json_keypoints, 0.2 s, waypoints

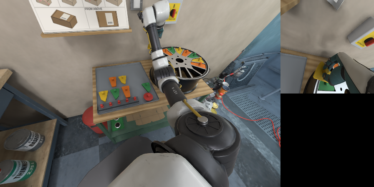R 557 -571 1061, 0 1 -100, 67 -74 -1, 9, tips 15 34 124, 24 58 125, 6 58 125, -9 41 57, -20 38 54. Base. Head -40 49. Camera 94 -55 1371, 44 -42 -80, -63 -77 5
{"arm": {"points": [557.2, -572.4, 1180.6, 547.1, -560.5, 1060.8, 566.5, -581.8, 1060.5], "thumb": [15.0, 34.1, 123.8], "index": [23.9, 57.7, 125.0], "middle": [5.8, 58.2, 124.9], "ring": [-9.3, 40.8, 57.4], "little": [-20.4, 38.2, 53.6]}, "base": [0.0, 0.0, 0.000], "head": [-0.690, 0.851]}

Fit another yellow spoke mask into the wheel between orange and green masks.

{"arm": {"points": [548.0, -629.3, 1163.2, 543.1, -620.5, 1043.2, 553.1, -637.8, 1043.1], "thumb": [15.3, 43.5, 120.9], "index": [22.9, 53.2, 124.0], "middle": [5.7, 53.4, 122.9], "ring": [-9.5, 40.9, 56.9], "little": [-20.2, 38.9, 53.4]}, "base": [-0.1, 0.1, 0.000], "head": [-0.689, 0.851]}
